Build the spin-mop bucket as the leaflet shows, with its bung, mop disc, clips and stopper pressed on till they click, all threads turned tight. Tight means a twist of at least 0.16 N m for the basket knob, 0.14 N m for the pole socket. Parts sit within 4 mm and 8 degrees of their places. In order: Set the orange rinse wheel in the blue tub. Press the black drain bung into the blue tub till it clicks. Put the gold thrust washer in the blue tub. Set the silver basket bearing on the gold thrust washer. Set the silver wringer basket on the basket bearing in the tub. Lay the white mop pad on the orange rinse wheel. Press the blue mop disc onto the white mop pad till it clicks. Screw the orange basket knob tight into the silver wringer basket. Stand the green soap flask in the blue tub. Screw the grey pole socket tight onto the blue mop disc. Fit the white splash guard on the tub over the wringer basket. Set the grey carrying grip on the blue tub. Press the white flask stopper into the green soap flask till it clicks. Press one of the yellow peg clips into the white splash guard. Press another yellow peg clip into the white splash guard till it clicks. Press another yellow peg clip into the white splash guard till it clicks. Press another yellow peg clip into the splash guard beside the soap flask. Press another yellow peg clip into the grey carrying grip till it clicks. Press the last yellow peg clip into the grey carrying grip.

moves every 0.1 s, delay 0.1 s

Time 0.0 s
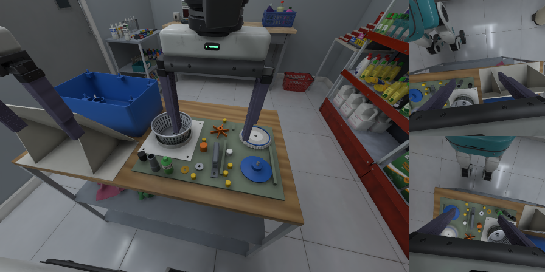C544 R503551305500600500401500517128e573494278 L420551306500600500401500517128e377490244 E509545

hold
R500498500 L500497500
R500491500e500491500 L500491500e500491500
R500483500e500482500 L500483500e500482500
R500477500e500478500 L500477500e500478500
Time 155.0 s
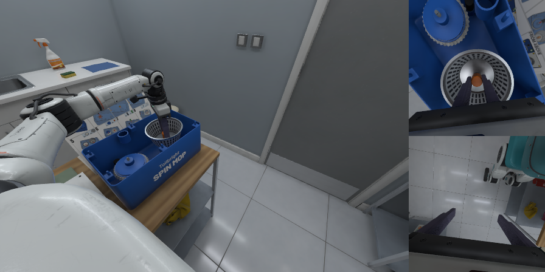C540 R595563233500600500417500556128e620523168 L454612386500600500469500595030e410549325 E534540

L500501499500552500500
L500501499500554500500
L500501499500554500500
L500501499500554500500
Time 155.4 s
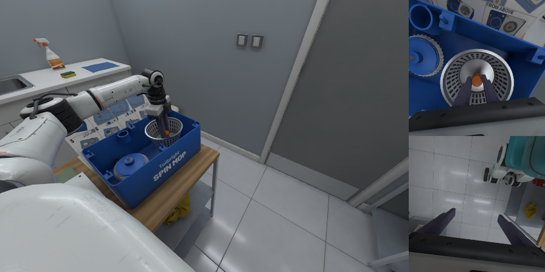C540 R595563233500600500417500556128e620523168 L454612386501600500538500592030e410548325 E534540

L500501499500554500500e499497500
L500501499500554500500
L500501499501554500500
L500501499501554500500
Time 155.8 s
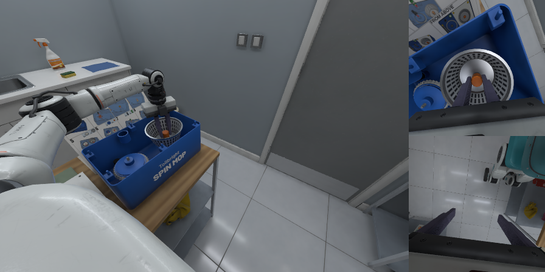C540 R595563233500600500417500556128e620523168 L454612386500600500594500535030e409547325 E534540

L500501499500554500500
L500501499500553500500
L500501499500553500500
L500501499500554500500
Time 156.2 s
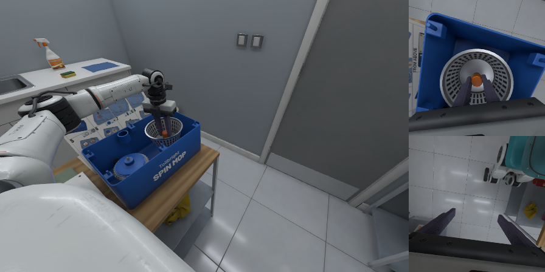C540 R595563233500600500417500556128e620523168 L455612386500600500585500447030e409547325 E534540

L500501499500554500500
L500501499500553500500
L500501499500553500500
L500501499500553500500e499496500
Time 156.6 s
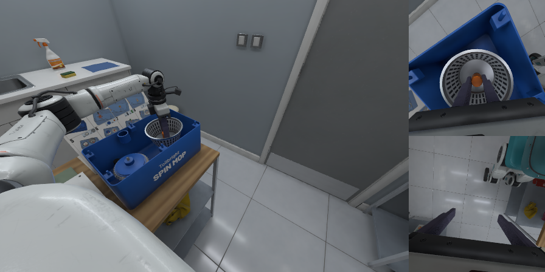C540 R595563233500600500417500556128e620523168 L455612386500600500529500404030e409547325 E534540

L500500499500553500500
L500500499500553500500
L500500499500553500500
L500500499501553500500
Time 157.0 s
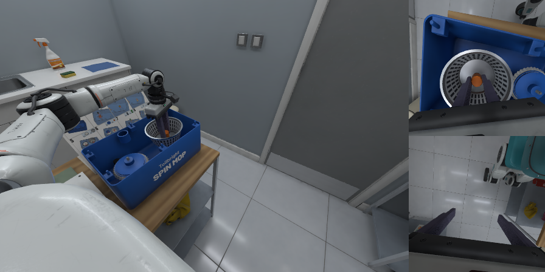C540 R595563233500600500417500556128e620523168 L455612385500600500442500418030e409546325 E534540

L500500499501553500500
L500500499500553500500
L500500499500553500500
L500500499500553500500
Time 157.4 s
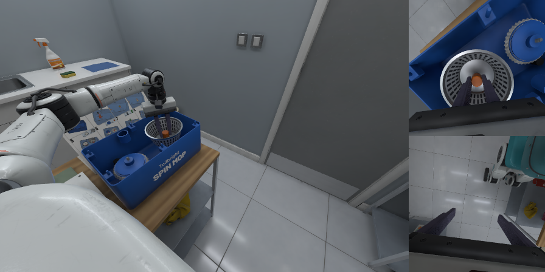C540 R595563233500600500417500556128e620523168 L454612386500600500403500476030e409546325 E534540

L500500499500553500500
L500500499500552500500
L500500499500535500500
L500500499500514500500
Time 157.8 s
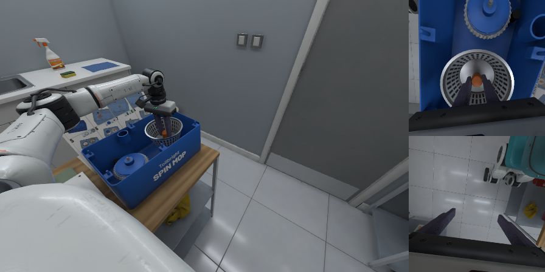C540 R595563233500600500417500556128e620523168 L454612386500600500410500544030e409546325 E534540

hold
hold
L500500499500499500512
hold
hold
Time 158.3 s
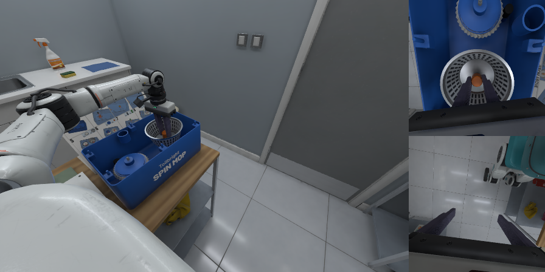C540 R595563233500600500417500556128e620523168 L454612385500600500411500547034e409546325 E534540

hold
hold
L500500501500494499500
L500500500500485499500
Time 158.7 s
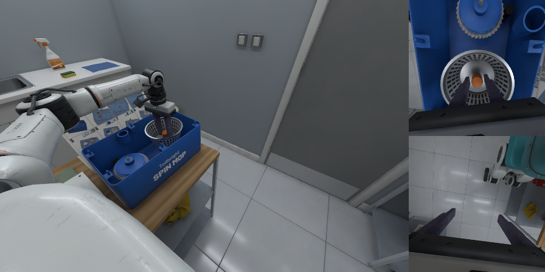C540 R595563233500600500417500556128e620523168 L454612385501600500410500543042e409546325 E534540

L500500500500470500500
L500500500500456500500
L500500500500449500500e500496501
L500500500500447500500
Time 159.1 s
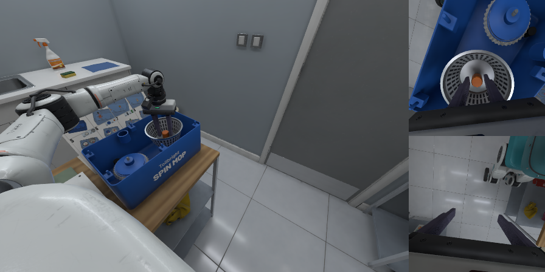C540 R595563233500600500417500556128e620523168 L454612385500600500401500484042e409545325 E534540

L500499500500447500500
L499500500499447500500
L500500500500447500500
L501500500500447500500
